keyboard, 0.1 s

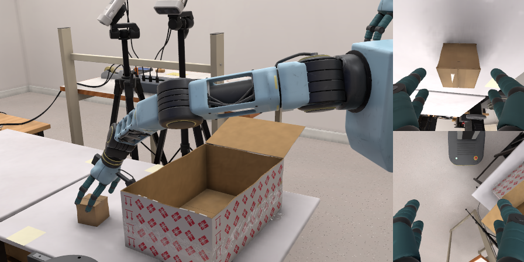R 503 149 1127, 0 100 0, -98 0 -20, 112, tips 19 -66 131, 19 66 131, -19 66 131, -19 -66 131. L -306 555 1125, -45 86 23, -39 4 -92, 95, tips 19 56 132, 19 -56 131, -19 -57 132, -19 57 132. Camera 640, -1 31 95, 100 3 0

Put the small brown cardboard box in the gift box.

L> a1 f7 w1 x19 thumb 0 -5 0 index 0 5 0 middle 0 4 0 ring 0 -4 0
